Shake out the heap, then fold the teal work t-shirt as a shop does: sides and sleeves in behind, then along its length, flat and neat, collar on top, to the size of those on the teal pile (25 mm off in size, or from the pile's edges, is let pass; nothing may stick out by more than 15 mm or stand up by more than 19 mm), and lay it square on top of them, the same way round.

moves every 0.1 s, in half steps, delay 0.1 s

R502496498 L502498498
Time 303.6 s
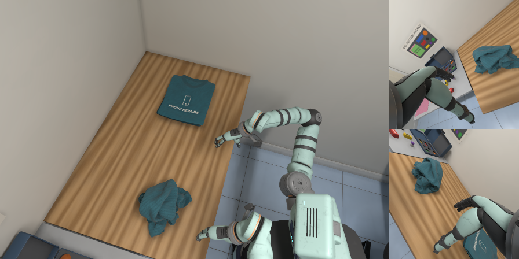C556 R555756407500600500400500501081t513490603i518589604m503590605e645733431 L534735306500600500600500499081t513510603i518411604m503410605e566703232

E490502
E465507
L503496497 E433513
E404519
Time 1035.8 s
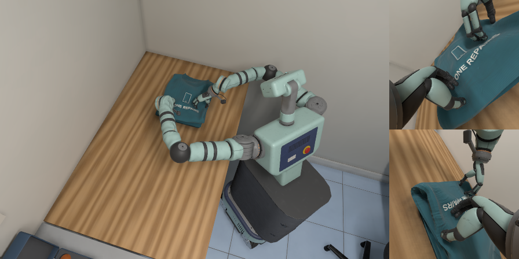C556 R529799495496600503401496490041t512512605i518566605m503566605e622760527 L486799488494600504478503402031t513482605i518439606m503439605e504752394

R503506499 L503506499
R503508499 L503508499
R503508499 L503508499t500501500
R503504499
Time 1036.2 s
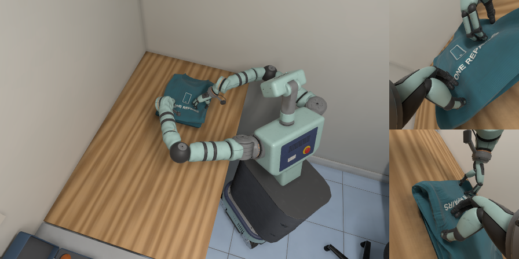C556 R529801495496600503401496490041t512512605i518566605m503566605e622761527 L486801488494600505478503402031t513482605i518439606m503439605e503753394

Rt501501500
hold
hold
Lt500501500
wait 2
R503480499 L501482498
R503460499i499499500 L501464498t500501500
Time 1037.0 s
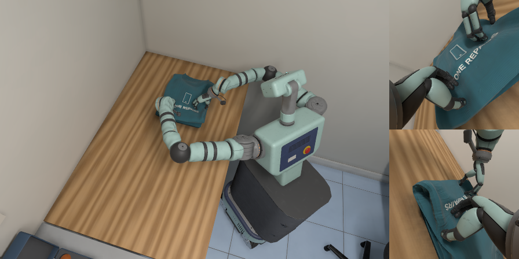C556 R529801495496600503401496490041t512513605i518566605m503566605e622761527 L486801489494600505478503402031t513483604i518439605m503439605e503753395

R503450499i500499500 L503452499
R503452502t500497500i500502500m500503500 L507452500t500503500i500497500m500497501
R507472523502504501500i500503500 L528470503503502499500t500508500i500492500m500491500
R510492546501508503500 L549490508t500502500i500498500m500497500
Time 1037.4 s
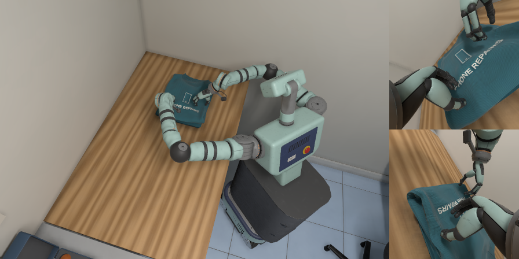C556 R529792496496600503401496490042t513512605i518567605m503567605e622756527 L487792489494600505478503402035t513484604i518437606m503437605e504751394

R513502557499510502500t500495500i500505500m500504500 L557498510504502500500t500505500i500494500m500494500
R513504552499510502500 L554502511505504499500t500509500i500491500m500491500
R509510528m500503500 L533512503t500515500i500485500m500486500
R505520508 L513522498t500517500i500486500m500483500
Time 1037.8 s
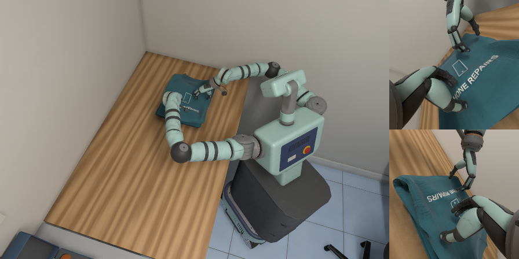C556 R531793507494600503400495497051t513507605i518572605m503571605e627758531 L498793491494600508476506403052t512493605i518428606m503428605e504751393

R501526498 L503528499i500490500m500488500
R501526498 L503528499i500494499
R503520499 L503518499
R504512500 L503510499
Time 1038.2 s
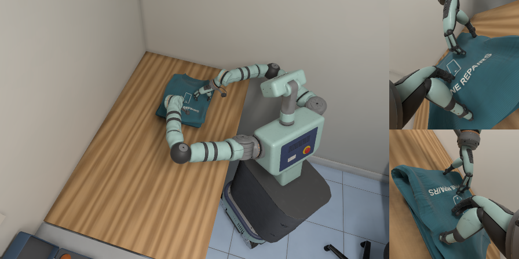C556 R531799507495600503400495497053t513506605i518572605m503572605e626761531 L499799491495600508476507403080t512507604i518415605m503414605e504752393

R504508500 L503508499
R503506499 L503508499
hold
R503500499 Lt500501500
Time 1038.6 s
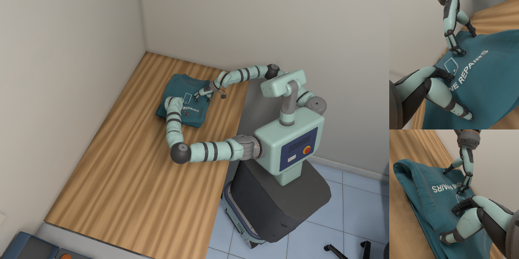C556 R531801507495600503400495497053t513506605i518572605m503572605e627762531 L499802491495600508476507403081t512507604i518414605m503414605e504752393

hold
R503496499 L501496498t501501500m501500500
R503480499 L501480498
R503464499 L503464499
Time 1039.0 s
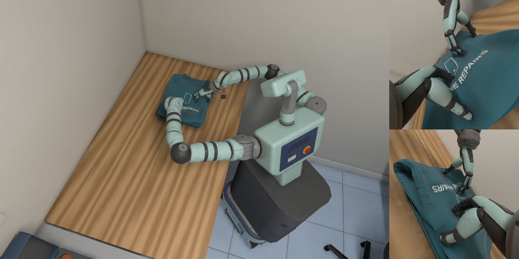C556 R531800508495600503400495497053t513506605i518572605m503572605e627762531 L499800491495600508476507403081t513508604i518414605m504414605e504752393

R503456499e499474495 L503454499
R503458502t500497500i500503500m500503500 L507456497t500498501i500502501m500502500
R505474526500502500500t500492500i500508500m500508500 L522472490t500495501i500505501
R504490551t500497500i500502500m500502500 L540490484t500498500i500503500
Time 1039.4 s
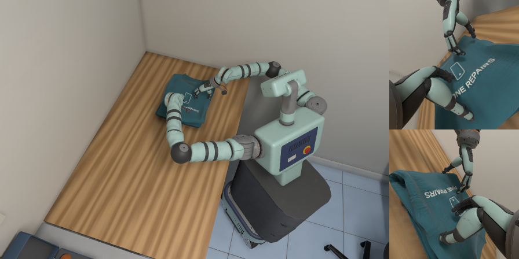C556 R531792510495600503400495498059t513504605i518576606m503575605e627757531 L500792490495600508476507403078t513506605i518416606m504415605e505750392

R504496563499502502500t500494500i500505500m500505500 L548500482t499499500i500501500
R505500561501502503500t500491500i500509500m500509500 L545502483497502501500t500493501i500502501m499503500
R505510535502502501500t500490499i500510499m500511500 L528510489t500498500i500501500m499502500
R504520509 L510520494t500497500i500502500m500501500
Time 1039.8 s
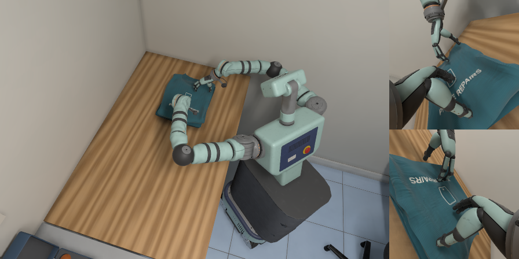C556 R531794522494600503400494499078t513494604i518585605m503585606e629760533 L509794487494600507475505403070t513501605i518419606m503417605e507748388

R503524499 L502526497t500490501i500507500m500503500
R501524498i500501500 L501526498t500502500i500499500m501500500
R503520499 L503518499t500495500i500502500m500503500
R504512498 L504510500t500506499i500497499m500501500
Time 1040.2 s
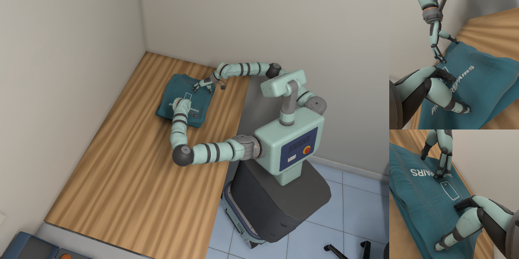C556 R531799522494600503400494499081t513491604i518588605m503588605e630763534 L509800487495600507475506403066t513498606i518421606m504418605e506749389

R504508498 L503508499t500501500i500500499
R503506499 L503508499t500494500i500504500m500504500
R503504499
Lt500495500i500503501m500502500
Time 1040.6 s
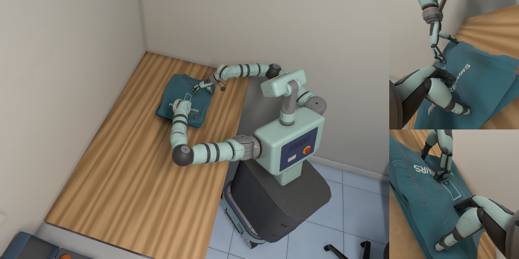C556 R531801522494600504400494499081t513491604i518588605m503588605e630764534 L509802487495600507475505403061t513496605i518423606m504422605e506749389

Lt500499500i500501500m500501500
R503494499 L502496501m500501500
R503480499 L502480501t500501500
R503468499 L501466498t500502500i500499500
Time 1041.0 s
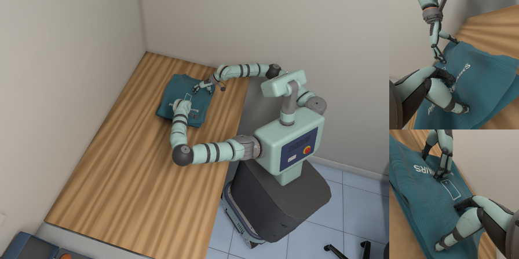C556 R531800522494600503400494499081t513491604i518588605m503588605e630763534 L509800487495600507475505403059t513496605i518424606m504423605e506749389

R504474498 L502474497
Lt500506499i500495500m500496500
R503496499 Lt500506499
L502496501m500496500
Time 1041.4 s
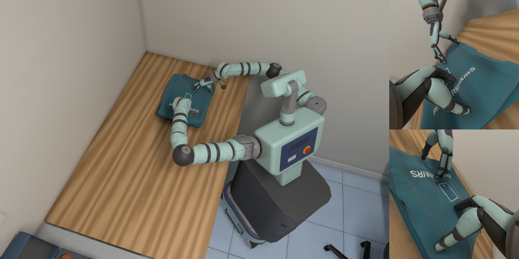C556 R531797522494600503400494499081t513491604i518588605m503588605e630762534 L509798486495600507475505403068t512500605i518420606m504420605e507748388

R503494499 L502494501
R504478498 L503478499
R507466504t500506501i500497501m500498500 L507466497t500497500i500501500m500503500
R523472528t500511501i500492501m500492500 L523474486t500495500i500506500m500505500
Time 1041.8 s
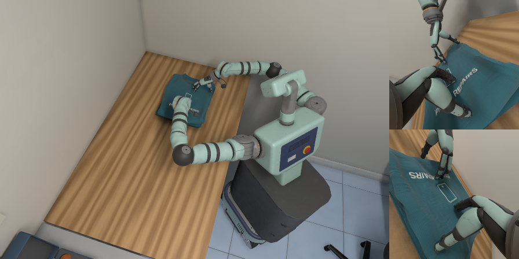C556 R531793522494600503400494499081t513492604i518587605m503588605e630760534 L509794487495600507475506403070t512502605i518419606m504419605e507748388

R539486551500498500500t500514501i500488501m500488500 L538490476497498501500t500493500i500510500m500507500
R548494564499498497500t500511500i500490500m500488500 L544494473t500489500i500509499m500511500
R545498562t500510500i500492499m500488500 L541498473497500501500t500488500i500509499m500512500
R527508537t500510500i500491500m500488500 L527510481t500499500i500499500m500501500
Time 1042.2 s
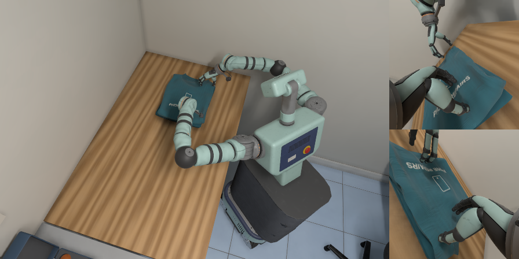C556 R540792535495600503400495498054t513507605i518574606m503574605e638761539 L517793481494600505476504403048t513491605i518431605m504431605e510744383

R510524511t500511500i500490500m500488500 L510522492t500494500i500504500m500502500
R503530499t500503500i500490500m500495500e502514501 L501526498t500499500i500503500m500503500
R501530498t500503500i500495500m500495500 L501524498t500496500i500505500m500505500
R503520499t500501499i500498499m500499499 L503518499t500499500i500501500m500501500
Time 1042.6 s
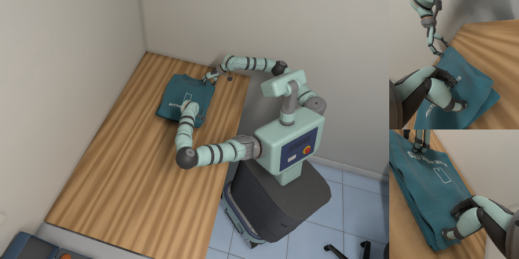C556 R541798537496600503400496498036t513515605i518563606m503564605e639764540 L518799480494600505476504403041t513488605i518434605m504434606e510744383

R504512498t500509498i500495499m500496499 L503510499t501490498i500506499m500503499
R504508498t501516497i500490498m500494499 L503508499t501482496i500511498m500506498
R503508499t501520495i500487497m500493498 L503508499t502479495i500514497m500508498
Rm500493499 L503504499t501487497i500510498
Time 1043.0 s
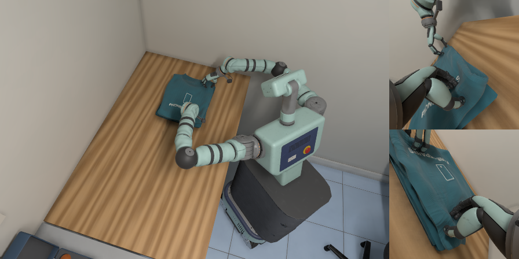C556 R541801537495600503400495498016t513528602i518555604m503558604e640766540 L518801480494600505476504403020t513473602i518442604m504439604e510745384

Rt500505499i500495499 Lt500496500i500505500m500504500
R503500499t500498501i500499500 Lt500502502i500502501
R503496499t500496502i500499501m500499501 L501498498t500504502i500501501m500502501
R503480499t499495502i500500501 L501484498
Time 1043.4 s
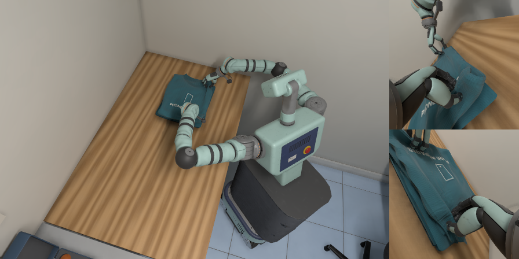C556 R541801537495600503400495498010t514531602i518553604m503554604e639766540 L518801480494600505476504403015t513471602i518445604m504442604e510745384

R503462499t499495502 L501468498t500503501m500502501
R503452499 L501458498
R505450499 L507456497t500502500
R514450497t500495501i500504501m500503501 L525468497499506502500t500503500i500498500m500499500
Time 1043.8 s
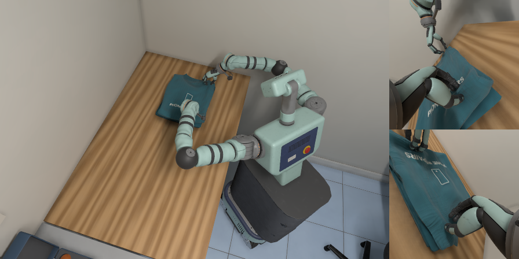C556 R541793537496600503400496498014t513526604i518553605m503554605e639761540 L518794480494600505476504403017t513475604i518446605m504444605e511743383

R520450493t500491501i500508501m500507501 L544482493497512501500t500504501i500497501m500498500
R520462493 L541490494498510499500t500508501i500493501m500494500
Rt500495500 L521496496500506500500i500494500
R504494498 Li500495500
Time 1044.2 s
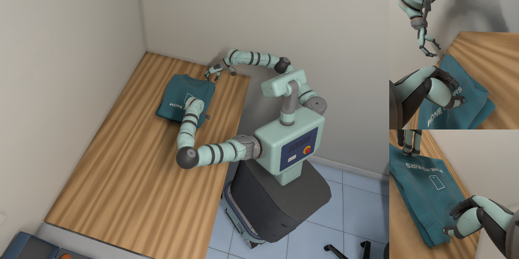C556 R544785536495600503400495498029t513518605i518560606m503560606e642757540 L525792479494600505469502405029t513481604i518440606m504439605e511743383

L503498499
Li500499500
L503496499t500501500
L505496499500498500500t500499500i500501500m500501500
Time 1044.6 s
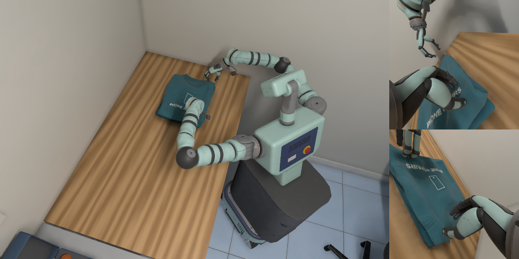C556 R544785536495600503400496498030t513518604i518561606m503561606e641757540 L525792479494600505469502405033t513483604i518438605m504438605e511743383

L513496498502494501500
L520496498503492499500t500499500m499500500
L524494498503492499500t500494499i500504499m500502500
L522500499503492499500t500499500i500501500m500501500
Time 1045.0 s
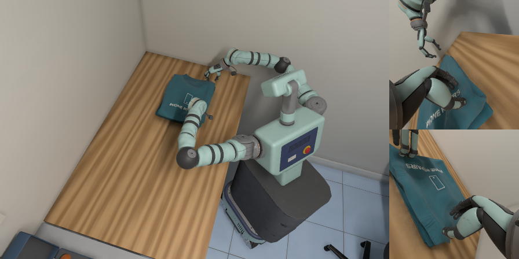C556 R544785536495600503400496498030t513518604i518561606m503561606e641757540 L528792479494600506473504404031t513482604i518439605m503438605e511743383

L513514498501494498500t500492498i500505499m500503499
L504528498t500502500i500500501m500501500
L503532499i500499500
L503528499t499505501i500497500m500498500
